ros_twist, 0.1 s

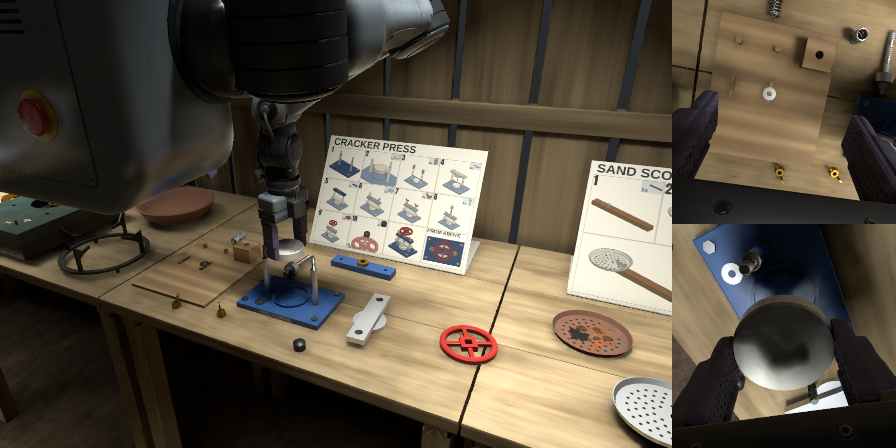R 384 -7 140, 0 0 -100, 96 -26 0, 68. L 417 249 266, 34 0 -94, -1 -100 0, 94. Base. Camera -368 -486 595, 82 40 -42, 43 -90 -2

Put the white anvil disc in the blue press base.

right_twist: {linear: {x: 0.005, y: 0.002, z: -0.030}, angular: {x: 0.00, y: 0.00, z: 0.00}}
right_gripper: {position: 0.059}
left_twist: {linear: {x: 0.000, y: 0.000, z: 0.000}, angular: {x: 0.00, y: 0.00, z: 0.00}}
left_gripper: {position: 0.094}
cmd_vel: {linear: {x: 0.000, y: 0.000}, angular: {z: 0.00}}
